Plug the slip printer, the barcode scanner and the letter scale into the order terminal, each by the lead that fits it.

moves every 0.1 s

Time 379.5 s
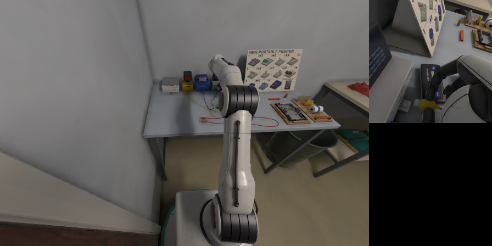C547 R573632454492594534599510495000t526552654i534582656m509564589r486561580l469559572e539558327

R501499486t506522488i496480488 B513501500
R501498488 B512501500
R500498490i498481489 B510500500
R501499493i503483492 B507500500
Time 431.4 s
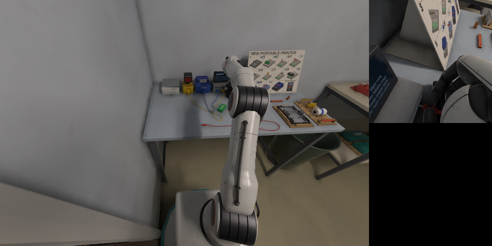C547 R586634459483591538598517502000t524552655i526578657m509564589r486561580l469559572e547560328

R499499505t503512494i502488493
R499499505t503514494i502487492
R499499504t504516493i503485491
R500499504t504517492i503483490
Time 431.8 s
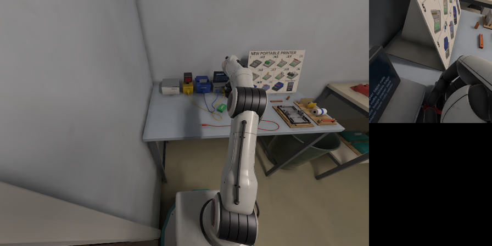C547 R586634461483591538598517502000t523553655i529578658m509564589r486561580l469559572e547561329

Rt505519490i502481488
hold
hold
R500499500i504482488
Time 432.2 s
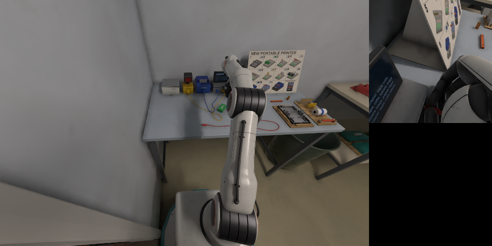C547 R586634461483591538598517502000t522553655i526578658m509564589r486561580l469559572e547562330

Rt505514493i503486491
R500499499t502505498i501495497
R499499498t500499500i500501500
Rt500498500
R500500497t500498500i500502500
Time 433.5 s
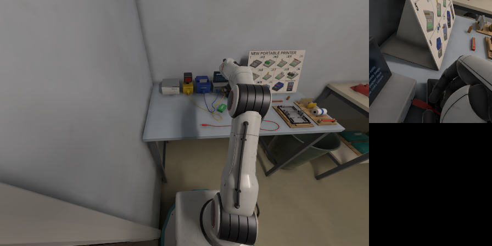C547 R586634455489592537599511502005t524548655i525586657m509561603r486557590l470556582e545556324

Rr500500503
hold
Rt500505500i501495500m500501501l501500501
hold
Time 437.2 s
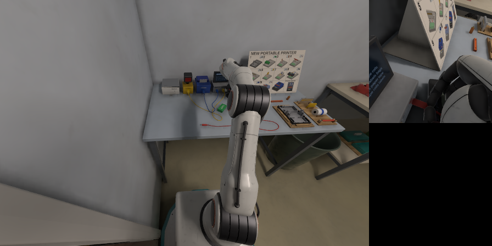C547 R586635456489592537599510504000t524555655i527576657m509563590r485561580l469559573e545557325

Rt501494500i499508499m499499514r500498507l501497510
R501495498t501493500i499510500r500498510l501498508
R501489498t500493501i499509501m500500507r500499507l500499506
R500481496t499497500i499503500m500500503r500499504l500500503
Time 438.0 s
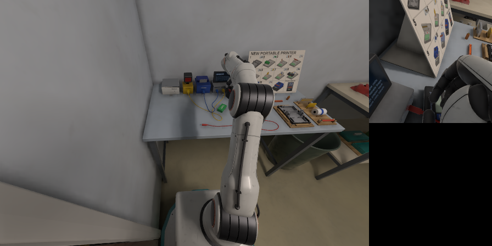C547 R587626454489592537599510504005t524548655i525586656m509562605r486557593l470556585e545554323

hold
R498497497500499500500t500496500i499503500
R492488487500494500500
R484478475500487501500
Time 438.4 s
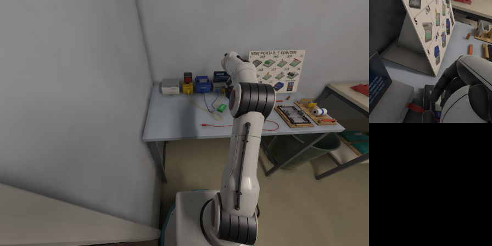C547 R585625452488592536599511507009t524545655i525588657m509562605r486557593l470556585e545552320

R480474467501483501500i500501500
R479478465500482501500
R478483466500482501500
R477485466499481502500
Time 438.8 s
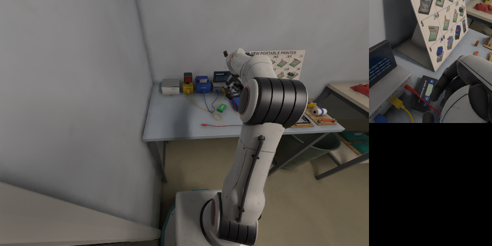C547 R576616438478592533594511532010t524544655i525589657m509562605r486557593l470556585e543539301

R477490465499481502500
R478494466499481501500
R478498466499482501500
R478499466499482502500
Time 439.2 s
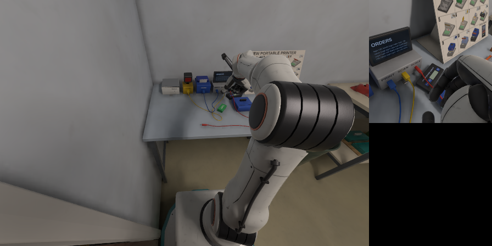C547 R565613423469592525581512557010t524544655i525589657m509562605r486557593l470556585e540533285

R478499467499481502500
R478499466499481502500
R477499466499481502500
R477500467499481502500
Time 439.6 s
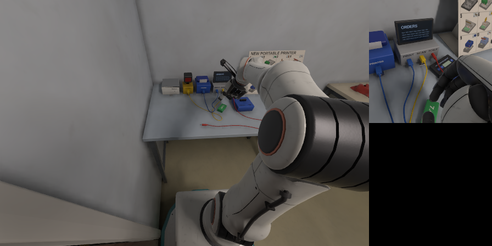C547 R555613409462591515562513577010t524544655i525589657m509562605r486557593l470556585e538531272

R477502467498481502500
R477505468498482502500
R476509467498481502500
R476513467498481502500
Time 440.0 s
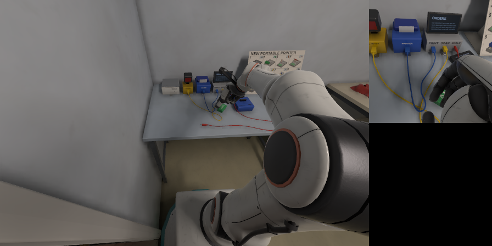C547 R545615394459591503539515591010t524544655i525589657m509562605r486557593l470556585e536530263

R476515467498481502500
R477516468499481502500
R478517469499482502500
R479518471498483501500
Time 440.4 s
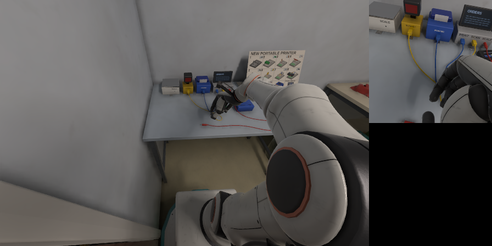C547 R535622380458590491513516598010t524544655i525589657m509562605r486557593l470556585e534531258

R486512482498489501500
hold
hold
hold
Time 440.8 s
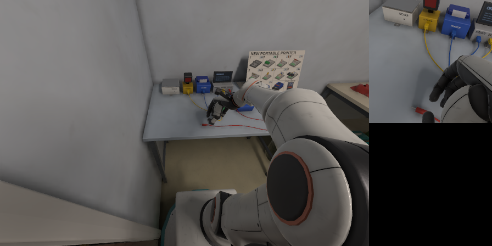C547 R531625375459590486503517599010t524544655i525589657m509562605r486557593l470556585e534531257

hold
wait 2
R500500500
hold
hold
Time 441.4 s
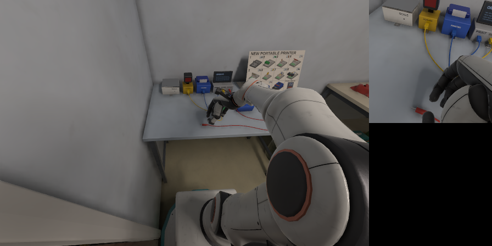C547 R531625375459590486503517598010t524544655i525589657m509562605r486557593l470556585e534531258

R495515501t500501500
R490529502t500503499i500497499m500500499r500500499l500500499
R492529501t500501500i500498500m500499500r500500501l500499500
R497518500t500502499i500498499m500500499r500500499l500500499
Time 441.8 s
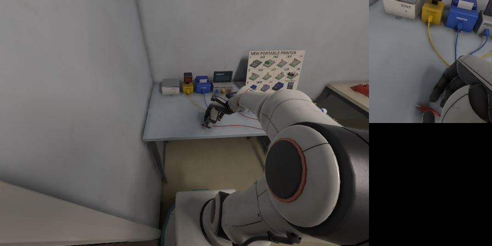C547 R529635376459590485503518598007t524546654i525587656m509561605r486557593l470555584e535530261

R500514499t500499500i500500501m500500501r500500501l501500500
R500513499
Rl500500501
R500502499i500500499
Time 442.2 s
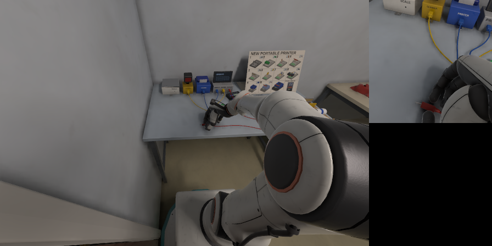C547 R529639376459590485503517598008t524545654i525587657m509561605r486557594l470555585e536530263

R500501499
hold
Rt500503501i500498501
Rt500505500i500496501
hold
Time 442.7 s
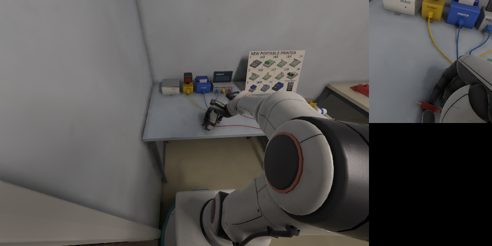C547 R529639376459590486503517598004t524548655i525585656m509561606r486557594l469555585e536530263

Rt500504500i500495500
Ri500495500
Rt500503500i501495500
Rt500503500i501495500
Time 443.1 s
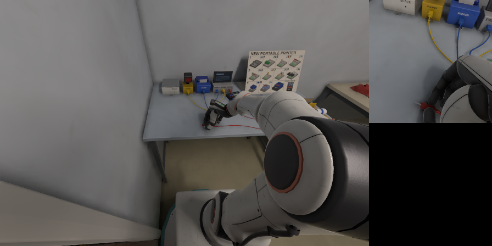C547 R529639376459590486503517598000t524552655i526580657m509561606r486557594l469555585e536530263

Rt500499500i500498500
Rt500501499i500499499m500500499r500500499l501500499
Rt500503498i500497498m500500496r500501496l501501497
Rm500499495r500500496l501500496
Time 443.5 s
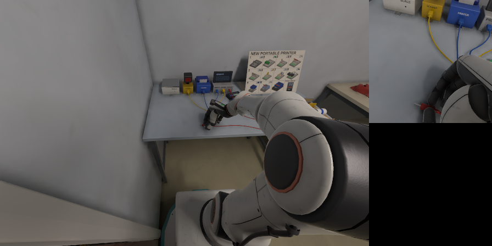C547 R529640376459590486503517598000t524552655i526578657m509561604r486557592l470556584e536530263

Rt501505498i501496498m500500495r500500496l501500496
Rm500500495r500500496l501501496
Rt501504499i501497499m500500495r500500496
R500497500m500500496r500501496l500501497
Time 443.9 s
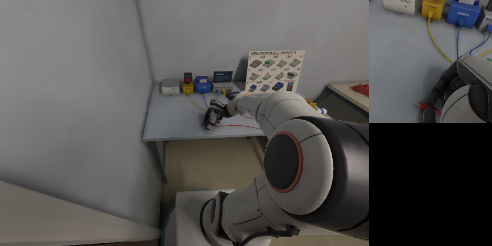C547 R529640376459590486503517598000t525552655i527579657m509561597r486557587l470557578e536530263

R496487501500502500500m500501497r500501497l500501497
R490476502500504500500m500501498r500501497
R480472505500508499500i500496498m500501498r499502498
R470475509499512499500t500504498m500501497r499502498l500501498
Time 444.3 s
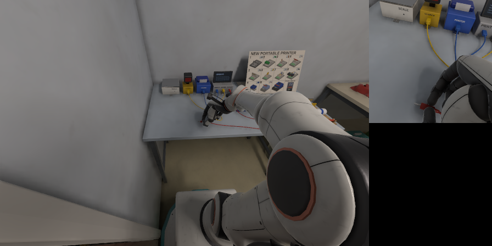C547 R524632377458590488510518598000t525553655i526579657m509562593r486558583l470558575e535531258

R466480511498514499500t500505497i500495497m500501497r500501498l500501498
R469485512499515500500t501506497i501494497r500501497l500501498
R471489514500516501500t501507497i501493496m500501498r500502498
R473493515500517501500r499502498l500500499
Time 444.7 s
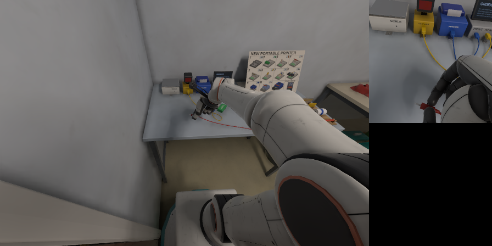C547 R512625382458590495529519594000t524553655i526579657m509563590r486560581l469559573e536531255

R474495515499517502500
R474496515500518502500
R474495515500518501500
R472496516500518501500
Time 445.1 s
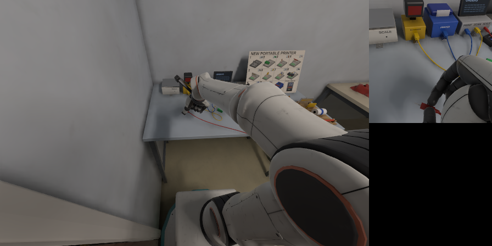C547 R499623390457590506555521581000t524553655i526579657m509564589r485561580l468559573e537530260

R474496518499518501500
R477499521499519501500
R480501525500519501500
R484504530500519501500
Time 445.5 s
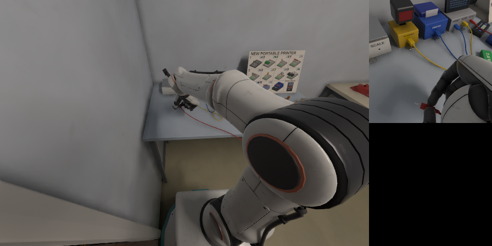C547 R489623400459590517575522562000t524553655i526579657m509564589r485561580l468559573e532531273

R488505533500518501500
R490506535500518501500
R490506536501519500500
R490506536501519500500
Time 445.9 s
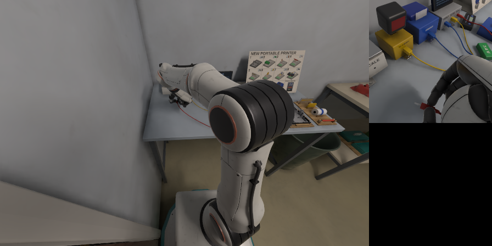C547 R485625413464590526588523541000t524553655i526579657m509564589r485561580l468559573e523536291

R490507536501518500500
R491507536501516500500
R492508537501515500500
R494509533501511501500
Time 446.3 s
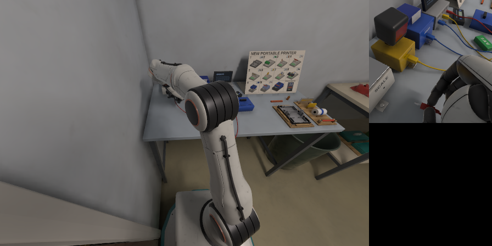C547 R481628432474590536597522514000t524553655i526579657m509564589r485561580l468559573e512547309

R497509527501506501500
R499508525501503500500
R499508523501502500500
R500505514
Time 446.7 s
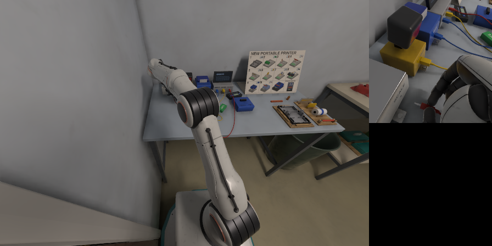C547 R479633443477590537597522507000t524553655i526579657m509564589r485561580l468559573e508558320

hold
hold
Rt500505498i501495497
R500500499t500503499i501496498
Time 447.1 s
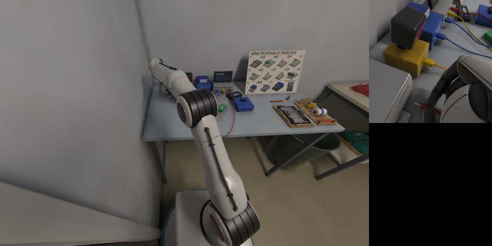C547 R479633444477590538597522507000t524553655i526579657m509564589r485561580l468559573e508558321

Rm500499501r500499501l501500501
R501500504500501500500m500499502r500499502
R502500512500503500500m500499502l501499502
R502501513499503500500
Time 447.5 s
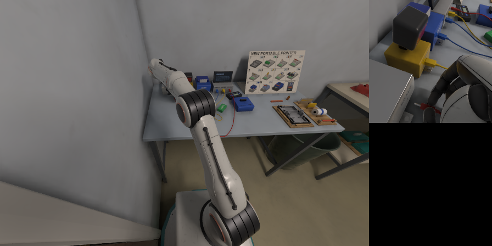C547 R479633447478590538597522505000t524552655i526579657m509563591r485560581l469559574e507561324

Rt501504498m500500501
R502499501l501500499
Rm500501499r500501499l501501499
Rt500503499r500500499
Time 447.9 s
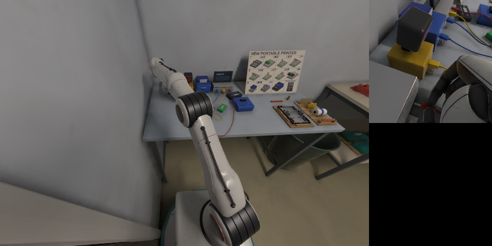C547 R480634449478590538597522504000t525553655i526579657m509563591r486560581l469558574e506564326

Rm500500501l501500500
Rr500500501l501499501
R501497499r500500501
hold
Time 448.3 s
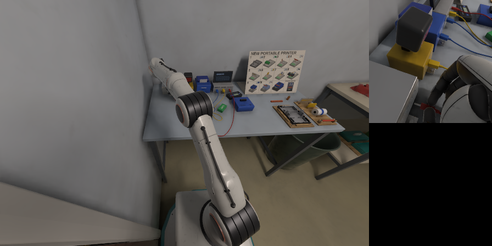C547 R480634449478590538597522504000t524552655i526578657m509563592r486560582l470558574e506564326

hold
R502499499
hold
hold
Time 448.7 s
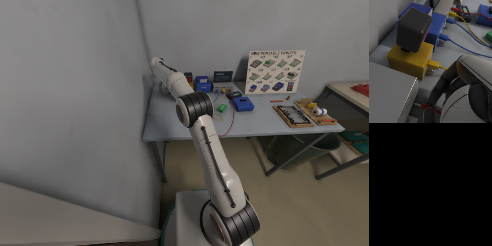C547 R480634449478590538597522504000t524552655i526578657m509563592r486560582l470558575e506563325

R501499500
R501500501501501501500
R501500503
R501499504
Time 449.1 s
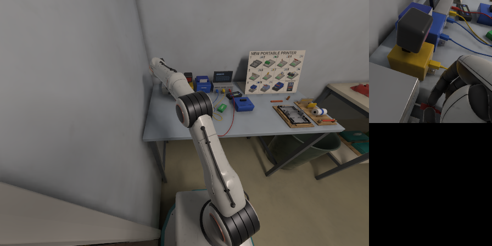C547 R480634450478589539597523503000t524552655i526578657m509563592r486560582l470558575e506564326

R501498504
R501499503
hold
hold
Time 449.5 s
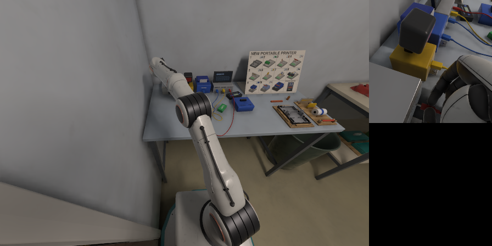C547 R480634451478590539597523503000t524552655i526579657m509563592r486560582l470558575e506566327

Rt501504498
Ri501495497m500500499r500500499l500501499
Rt502505498m500500498r500501498
Ri501494497l500501499
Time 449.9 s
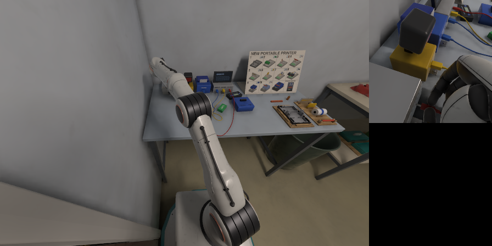C547 R480634451478589539597523503000t524552655i526579657m509563591r486560581l469559574e506566327

Rt502511495i502489494m500500501r499500500l501500500
Rt503518491i503483490m500500501r500499501
Rt504522488i504479487r500500499
Rm500501498l500500499
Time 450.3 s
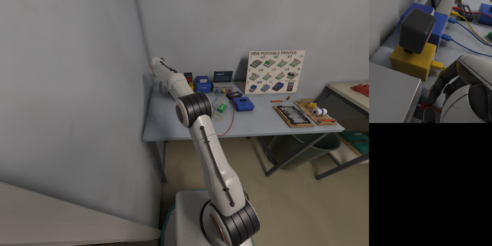C547 R480634451478589539597523503000t524553655i527578657m509563591r486560581l469559574e506566327

Ri502478486
Rt504520489i504479486l500501499
R502499500t504522488i504478485m500500499
R502499502500500500500r500501499
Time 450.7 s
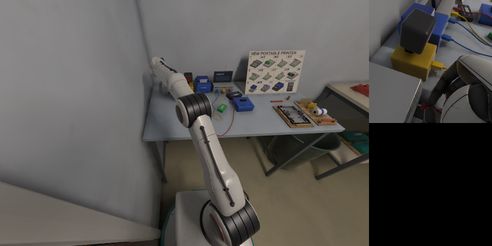C547 R480634451478589539597523503000t523553655i526578657m509564589r486561580l469560572e506566327

R502499504t505522488
R501499505
R501499506
R502499505
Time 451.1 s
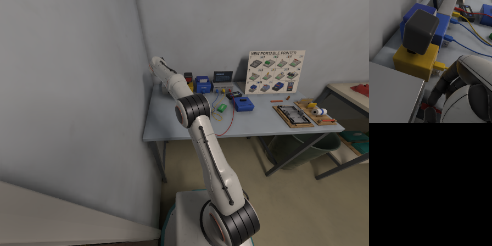C547 R480634453478590538597523503000t523553655i526578657m509564589r486561579l469560572e505568329

R502499505
R502499506
R502499506
hold
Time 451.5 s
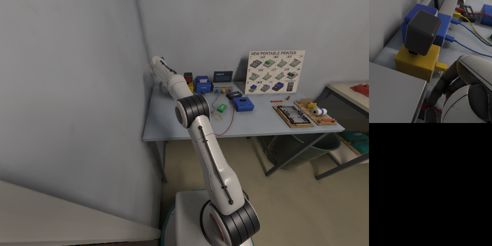C547 R480634454478589539597523503000t522553655i526578657m509564589r486561579l469560572e505569330

hold
hold
R501499503
R501499504
R501499504
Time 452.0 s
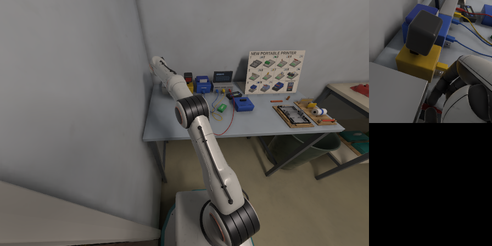C547 R479634455478589539597523503000t522554655i526578657m509564589r486561579l469560572e505570331

hold
hold
R501499500
R502499497
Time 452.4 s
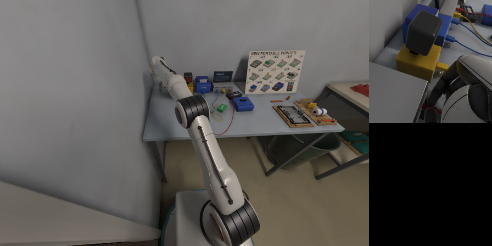C547 R479634454478589539597523503000t522553655i526578657m509564589r486561579l469560572e505570330

R502499496
R502499495
hold
hold
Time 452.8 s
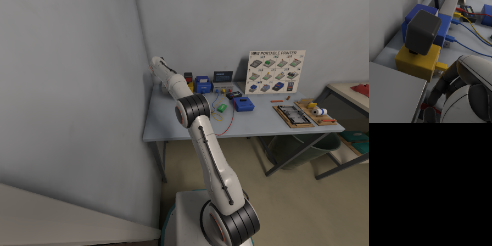C547 R480634453478589539597523504000t524553655i526578657m509564589r486561579l469560572e505568329

hold
hold
hold
R502499499t504518490i503483489
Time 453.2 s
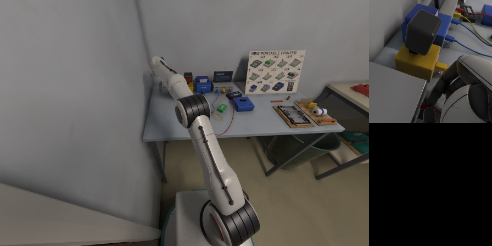C547 R480634453478589539597523503000t524553655i527578657m509564589r486561579l469560572e505568329

R502499500t502507497i501493496
Rt499500500i499500500
R501498500t500499500i499501500
R501494499t500498500i499502500
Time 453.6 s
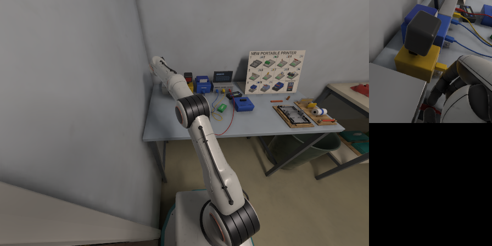C547 R480633454478589539597523503000t524552656i526579657m509564589r486561579l469560572e505569329

R501487497t501497500i500503500
R501475493t500495500i499506500m500499503r500499502l500499502
R502465487t500491499i499510499m500499508r500496505l501497504
R504460478t499487501i498514499m500499508r500497509l501497508
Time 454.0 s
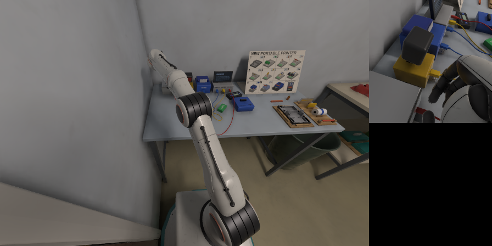C547 R480624451477589539597523503007t524546655i525586657m509563593r486559582l469558574e506565327

R507459470t499488501i498513500m500500509r500500506l501499504
R509458466t500493501i499508500m499499508r500500504l500500502
R509459466t500498499r500500503l500500502
R508459465t500500498m500500503
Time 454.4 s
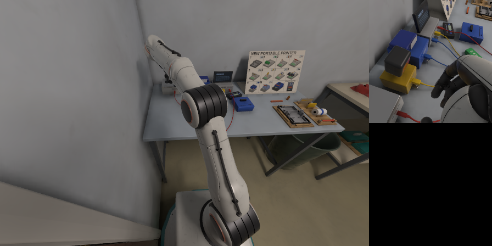C547 R483607438477589540597523504024t523535656i524598657m508562604r486558589l469557580e511551314

R508462467r500500503l501500502
R506475479m500500501r500500503l501500502
R503492493r500499502l501500502
Rr500499502l500500502
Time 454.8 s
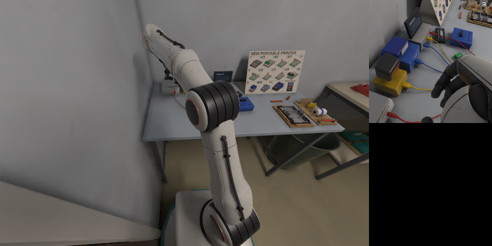C547 R485596429477589539597523503024t523535654i524599657m509562605r486557593l470556583e514545307

Rl500499502
hold
hold
R501499498
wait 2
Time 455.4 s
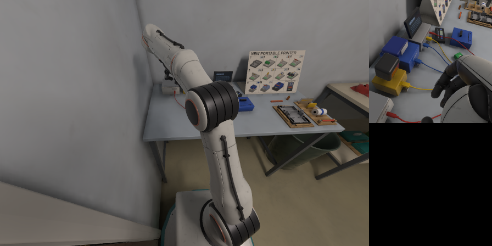C547 R485596429478589539597523503024t523535654i524599657m509562605r486557594l469555585e514545307

hold
hold
hold
hold
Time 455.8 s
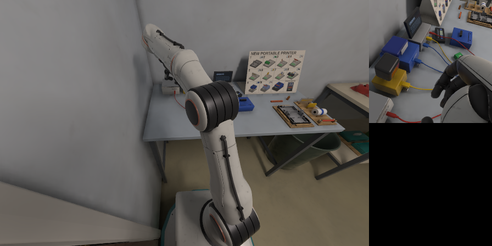C547 R485596429478589539597523503024t523535654i524599657m509562605r486557594l469555585e514545307

hold
hold
